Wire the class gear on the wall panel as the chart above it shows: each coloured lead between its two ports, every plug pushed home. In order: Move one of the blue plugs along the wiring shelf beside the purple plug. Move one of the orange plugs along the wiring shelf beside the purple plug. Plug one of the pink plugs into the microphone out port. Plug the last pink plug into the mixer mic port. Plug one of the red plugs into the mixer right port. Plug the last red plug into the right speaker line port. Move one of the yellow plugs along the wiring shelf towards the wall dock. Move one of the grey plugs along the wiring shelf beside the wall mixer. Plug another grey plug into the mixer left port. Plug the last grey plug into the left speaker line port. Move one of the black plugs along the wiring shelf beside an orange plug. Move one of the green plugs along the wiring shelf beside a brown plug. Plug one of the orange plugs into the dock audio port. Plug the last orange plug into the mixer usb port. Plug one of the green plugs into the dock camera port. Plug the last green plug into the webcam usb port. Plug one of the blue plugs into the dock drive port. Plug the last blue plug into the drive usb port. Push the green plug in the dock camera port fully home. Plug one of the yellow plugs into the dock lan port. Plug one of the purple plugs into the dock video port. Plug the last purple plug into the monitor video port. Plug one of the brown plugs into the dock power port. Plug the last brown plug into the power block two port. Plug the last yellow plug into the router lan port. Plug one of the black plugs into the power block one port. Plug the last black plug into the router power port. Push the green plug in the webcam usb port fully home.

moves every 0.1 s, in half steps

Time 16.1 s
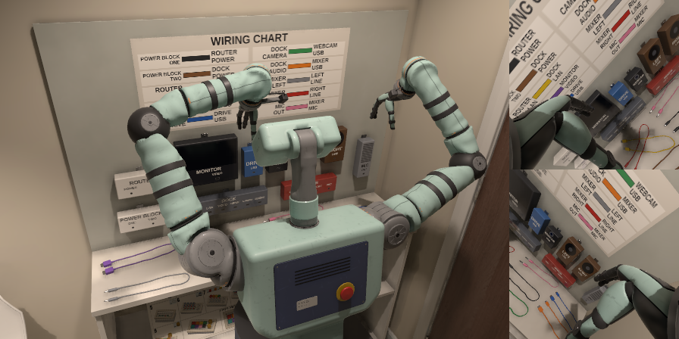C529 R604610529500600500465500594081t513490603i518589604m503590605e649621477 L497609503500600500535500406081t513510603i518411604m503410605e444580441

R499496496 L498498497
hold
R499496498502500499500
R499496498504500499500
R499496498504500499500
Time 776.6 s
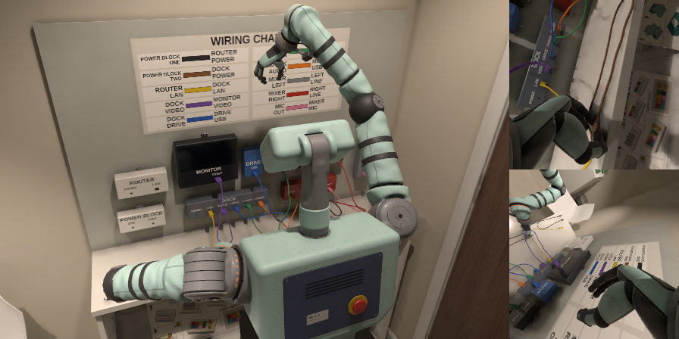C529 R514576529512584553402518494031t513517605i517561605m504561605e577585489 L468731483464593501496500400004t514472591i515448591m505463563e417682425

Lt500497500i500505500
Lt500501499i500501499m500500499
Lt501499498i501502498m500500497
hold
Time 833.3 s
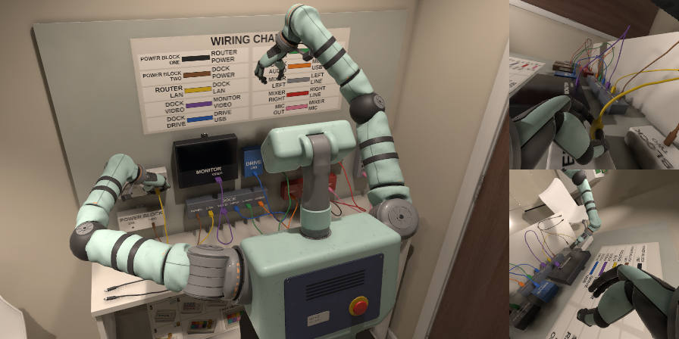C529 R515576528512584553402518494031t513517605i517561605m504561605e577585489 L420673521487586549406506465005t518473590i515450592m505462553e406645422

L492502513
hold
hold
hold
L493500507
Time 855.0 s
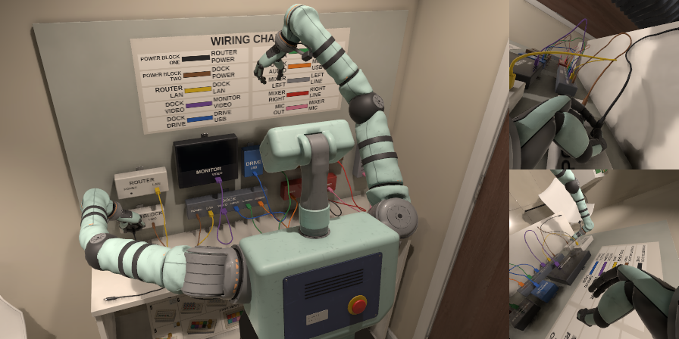C529 R514576529512584553402519494031t513517605i517561605m504561605e578585489 L397708512489594531406500465000t516470591i516453592m506462552e410658428

hold
L500496500t501481488i504519485
L498494501504500502500t502480487i505520484
L497494502507500503500
L495494503
L493494507
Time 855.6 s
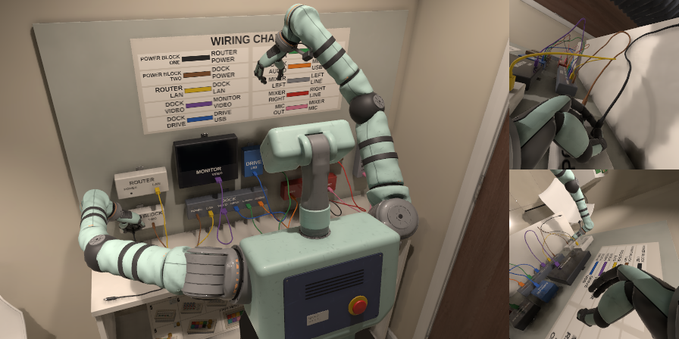C529 R514576529512584553402518494031t513517605i517561605m504561605e578585489 L396708513488594533406500465000t516470591i516453592m506462552e410659428

L493494507
L494494509t500481488i505521482
L494494509t501481486i504520484
L494492512
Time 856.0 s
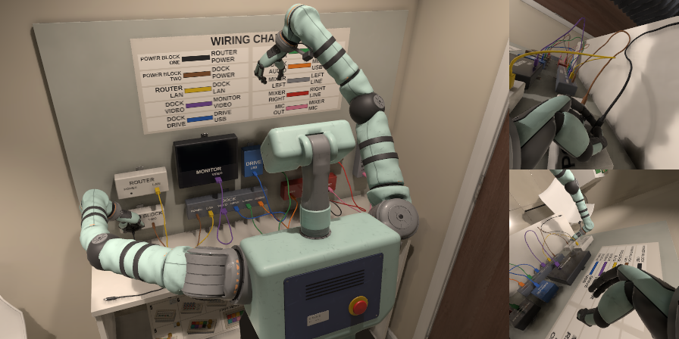C529 R514576528512584553402518494031t513517605i517561605m504561605e577585489 L396708513488594533406500466000t517468590i516452592m506462552e411659429

L492492513
L494492512
L501498502500500500500
L500496500
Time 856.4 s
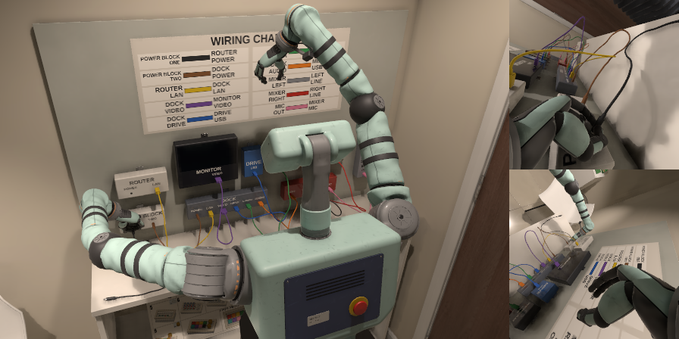C529 R514576528512584553402518494031t513517605i517561605m504561605e577585489 L395708514488593534406500466000t518468589i516452592m505462552e411659430

hold
L499496503500498500500
hold
hold
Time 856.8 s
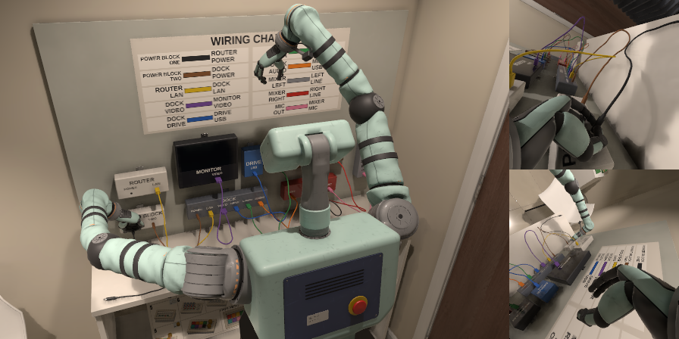C529 R514576529512584553402518494031t513517605i517561605m504561605e577585489 L395708514488593534406500466000t518468589i516452592m505462552e411659430

L499494503t500482488i504520485
L500496500t500491495i502511494
L502498499500500500500t500501500i500501500
Li500499500
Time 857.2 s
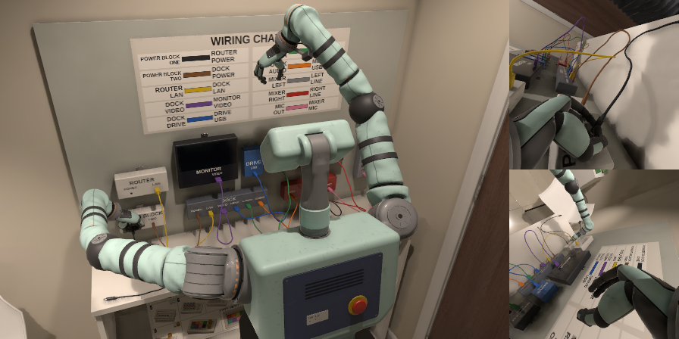C529 R514576529512584553402518494031t513517605i517561605m504561605e577585489 L395708513488593534406500466000t518469589i515451593m506462552e410659429

Lt500502500i500499500
Lt500502500i501498499
L502500499t500503500i501498499
L504500492506500501500t498505501i500496499m500500502
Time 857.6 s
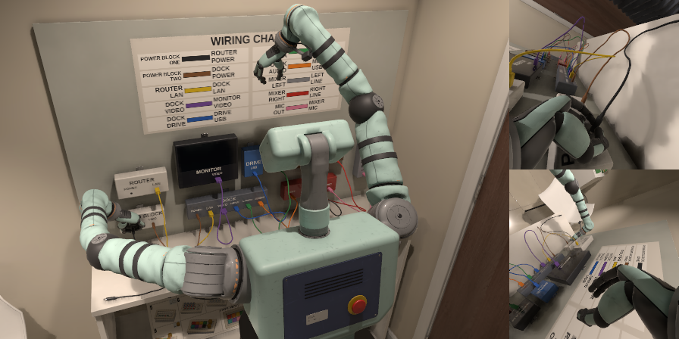C529 R514576529512584553402519494031t513517605i517561605m504561605e578585489 L395709514488593534406500466004t518471589i516449592m505462552e410659429

L507498485509498503500i499496499m500501507
L507496485508498504500t497502501i499498500m500501506
L508496487507500503500m500500505
Li500501500m500500505
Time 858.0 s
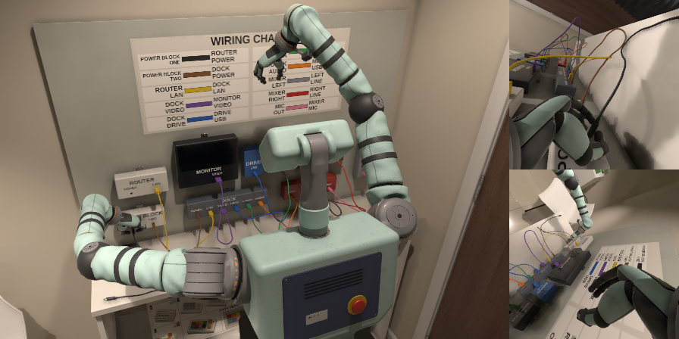C529 R514576529512584553402519494031t513517605i517561605m504561605e578585489 L396709511485591539406500465008t515474590i515446592m505463559e408660422

hold
hold
hold
L503494498501500502500
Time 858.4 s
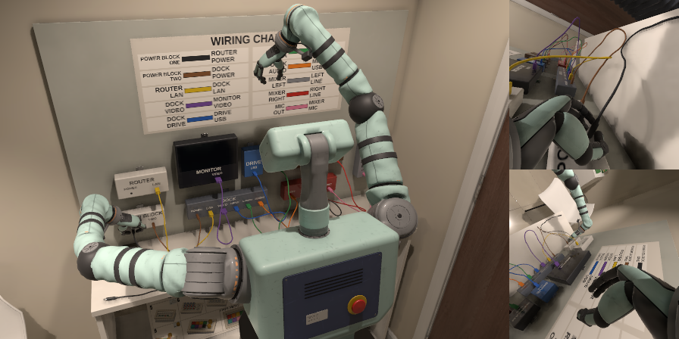C529 R514576529512584553402519494031t513517605i517561605m504561605e578585489 L396709511486591539406500465007t515474590i515446591m506463562e408660422

L505492497
hold
L505496497
hold
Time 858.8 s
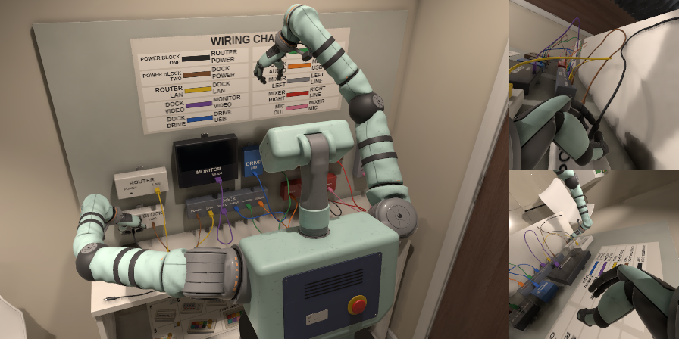C529 R514576529512584553402519494031t513517605i517561605m504561605e578585489 L396709511485591540406500465007t515474590i515446591m506463562e407660421

hold
Lt500498500i500503500
Lt499496500i500505500
hold
Lt500497500i501505500
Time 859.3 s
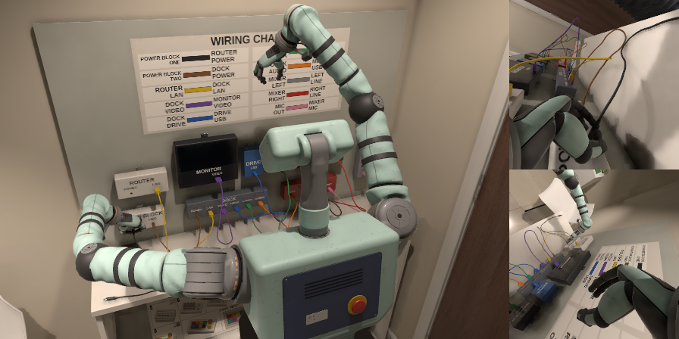C529 R514576529512584553402519494031t513517605i517561605m504561605e578585489 L397709511485591540406500465002t514471591i515450592m506463562e407660421

Lt500498500i500501500
Lt501499498i501504498
Lt501490494i502511493m500500498
Lt503483489i504517488m500500497
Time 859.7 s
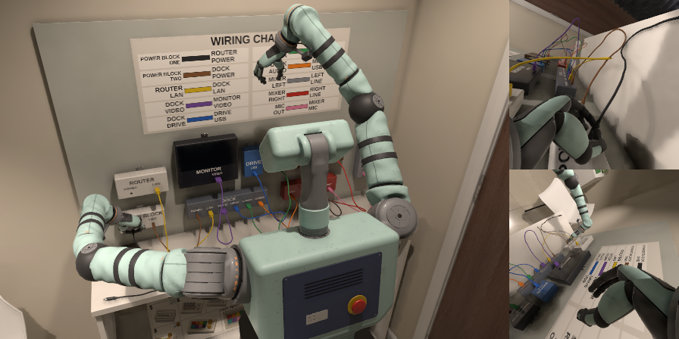C529 R514576529512584553402519494031t513517605i517561605m504561605e578585489 L397709511485591540406500465000t515470590i516452591m506463562e407660421

Lt503481488i504517487
Lt503481488i504518487m500500497
Lt503482489m500500497
Lt503482490
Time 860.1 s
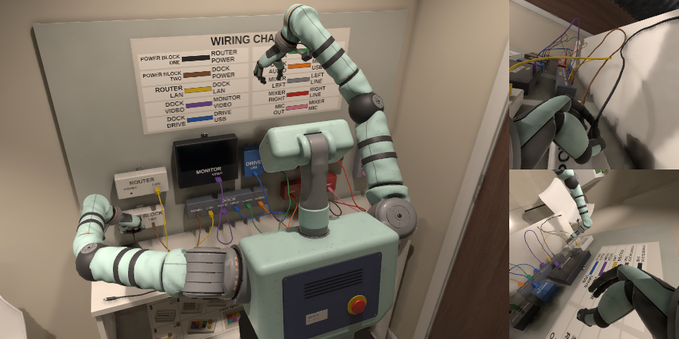C529 R514576529512584553402519494031t513517605i517561605m504561605e578585489 L396709511485591540406500465000t515468588i516453591m506463558e407660421

Lm500500497
hold
hold
L502496499m500500498
L501496502
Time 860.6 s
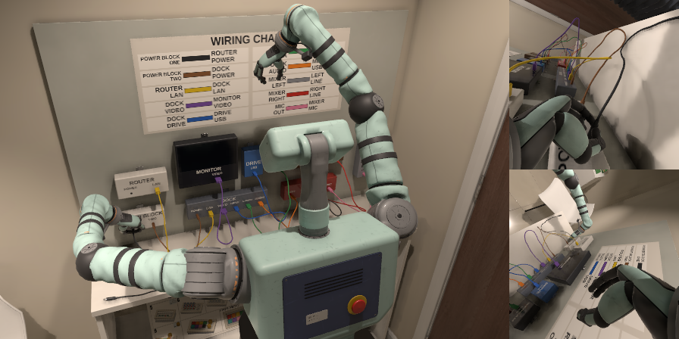C529 R514576529512584553402519494031t513517605i517561605m504561605e578585489 L396709511485591540406500465000t514468589i516453591m506463555e407660421

L501496504
L499496506m500499499
L497496507
L497496509
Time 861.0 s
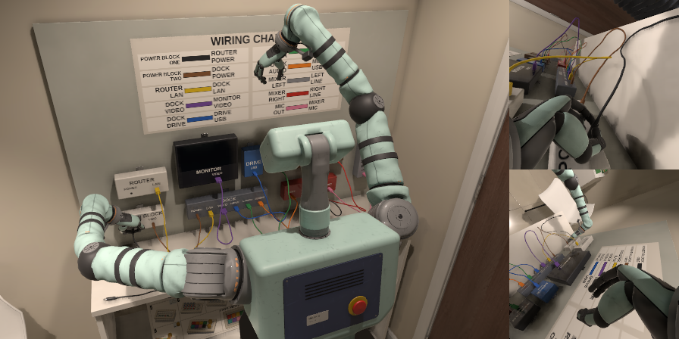C529 R514576528512584553402519494031t513517605i517561605m504561605e578585489 L396709511485591540406500466000t515468588i516453591m506462553e408660422

L497496509
L495496511
L496496512
L498496511
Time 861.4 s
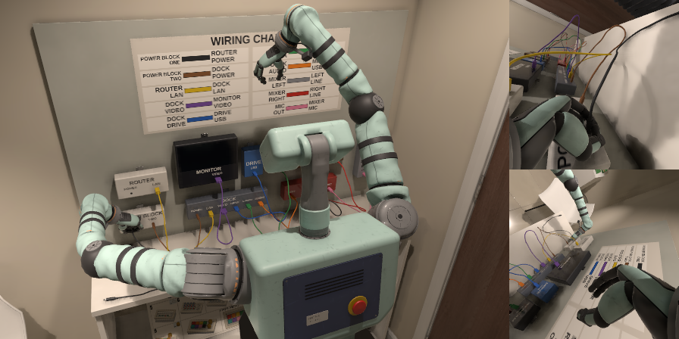C529 R514576529512584553402519494031t513517605i517561605m504561605e577585489 L395709513485591540406500465000t516465588i516457589m506462553e409661425

L502492506t502484490i504516488m500500499
L503490501i504517488
Lt502483489
Li504518486
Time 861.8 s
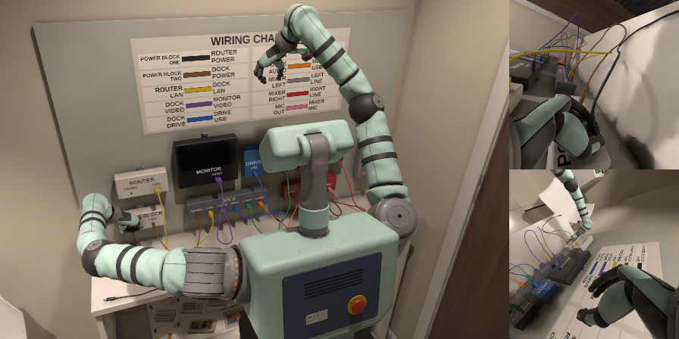C529 R514576529512584553402518494031t513517605i517561605m504561605e578585489 L395709514485591540406500465000t516465589i516457591m506462552e409661425

L503490501t503481487
L503492501t502484488i504516487m500500501
L503494498t501493495i502506494m500500502
L503496498t499506500i499493499m500501506
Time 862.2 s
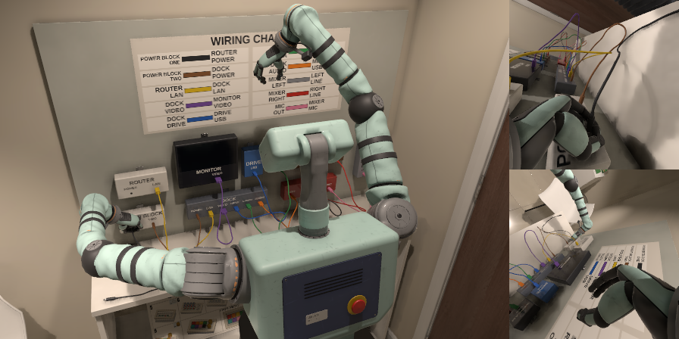C529 R514576529512584553402519494031t513517605i517561605m504561605e578585489 L395710514485590540406500465000t515465589i516457591m506462553e409661425

Lt499510502i498489500m500501509
hold
Lt500507501i499492501
Lt500503500i500497501m499500503
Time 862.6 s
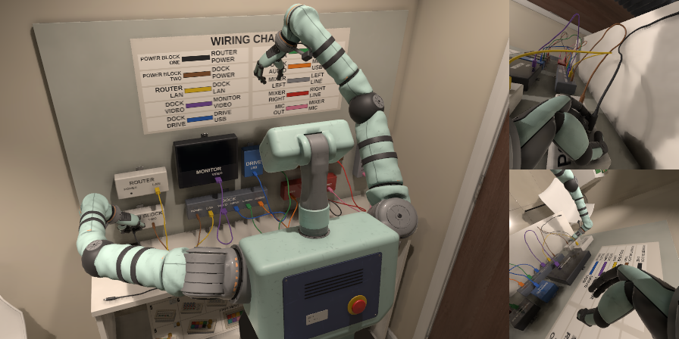C529 R514576529512584553402519494031t513517605i517561605m504561605e578585489 L395709514485590540406500465007t515474591i515446591m506464562e409661425

Lm499500503
L505494497i500501500
L507492493m500499501
L509490489m500500499
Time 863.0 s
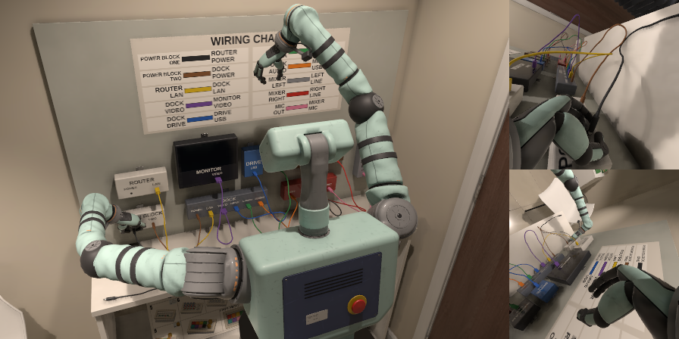C529 R514576529512584553402519494031t513517605i517561605m504561605e578585489 L395709513485591540406500465008t514475591i515446592m505464564e408660424

L508490487
L509492489
L509492492
L505492494
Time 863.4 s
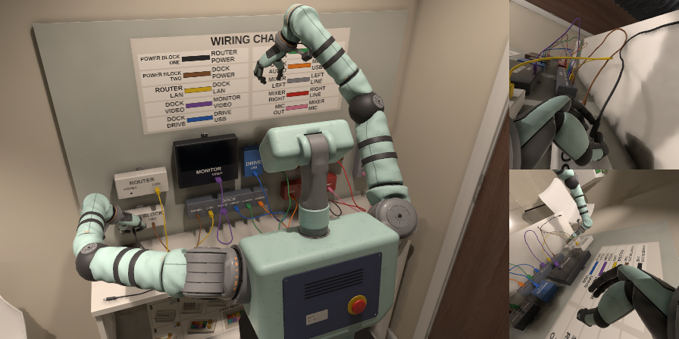C529 R514576529512584553402519494031t513517605i517561605m504561605e578585489 L397708511485590540406500465008t514475591i515446592m505464563e407660421

L505494497502500499500
L503496498
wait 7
Lt500499499i500501499
Lt500496498i500504498m500500498
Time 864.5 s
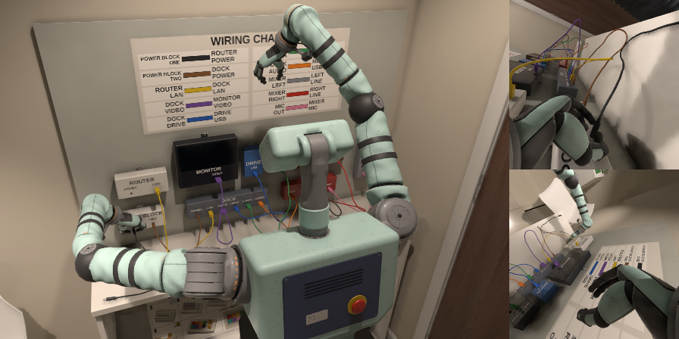C529 R514576529512584553402519494031t513517605i517561605m504561605e578585489 L397708511486590540406501465008t514475591i515446591m505464563e407660420

Lt500499499i500502499m500500499
Lt501496499i501504499m500500498
L507496493t501494498i501506498m500500497
L510498486499500498500t500501501i500499501m500499501
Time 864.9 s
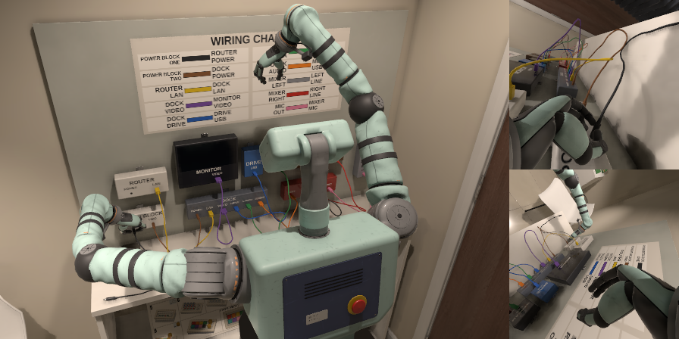C529 R514576529512584553402519494031t513517605i517561605m504561605e578585489 L397708510485590540406501465002t515471589i516450590m505464560e407660419

L512498482497500499500m500500502
L511498485497500499500i499495502m500500502
L508498490i500498501m500500501
L505496497i500499500
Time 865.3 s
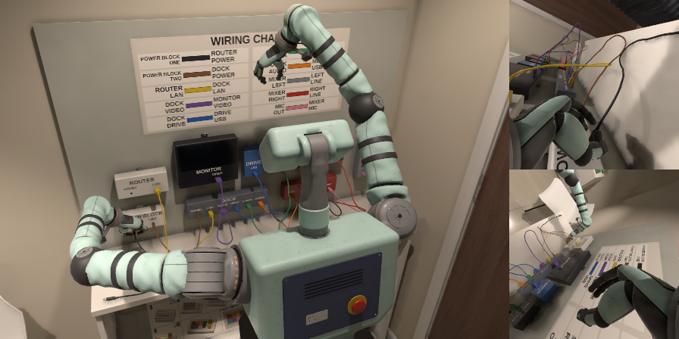C529 R514576529512584553402519494031t513517605i517561605m504561605e578585489 L399708507486591539406501465006t515474590i515447592m505464562e406659417

hold
hold
L501498497498500501500
L499498496
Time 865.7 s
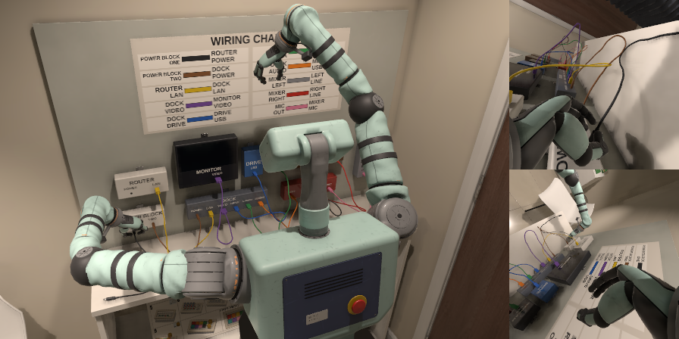C529 R514576529512584553402519494031t513517605i517561605m504561605e578585489 L399708508486591538406500465006t515474590i515447591m505464562e406659417

hold
hold
hold
Lt500495500i500505500
hold
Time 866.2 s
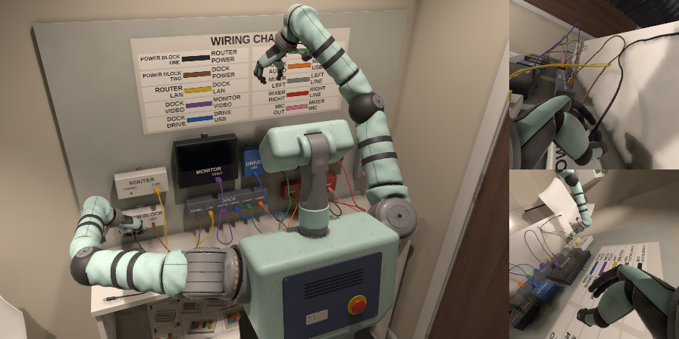C529 R514576529512584553402519494031t513517605i517561605m504561605e578585489 L398709507486591538406500465003t515472590i515449592m505464562e406659417

Li500505500
Lt500497500i500505500
Li501505500
Lt500498500i501505500
